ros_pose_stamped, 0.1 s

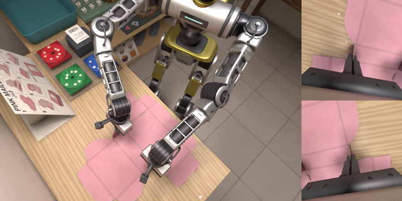R 570 -92 56, 13 -5 -99, -33 -94 1, 2. L 640 106 55, 12 -4 -99, -33 -94 0, 3. Base. Camera 769 105 920, -41 -14 -90, -46 89 7
right_pose: {position: {x: 0.5698, y: -0.0916, z: 0.0563}, orientation: {x: 0.983, y: -0.168, z: 0.070, w: 0.014}}
right_gripper: {position: 0.0023}
left_pose: {position: {x: 0.6399, y: 0.1059, z: 0.0553}, orientation: {x: 0.983, y: -0.169, z: 0.065, w: 0.011}}
left_gripper: {position: 0.0025}
base: {forward: 0.0000, left: 0.0000, turn_left: 0.000}

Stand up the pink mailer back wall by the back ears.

right_pose: {position: {x: 0.5696, y: -0.0920, z: 0.0563}, orientation: {x: 0.983, y: -0.164, z: 0.077, w: 0.015}}
right_gripper: {position: 0.0008}
left_pose: {position: {x: 0.6380, y: 0.1057, z: 0.0551}, orientation: {x: 0.983, y: -0.166, z: 0.077, w: 0.015}}
left_gripper: {position: 0.0009}
base: {forward: -0.0001, left: -0.0001, turn_left: 0.000}
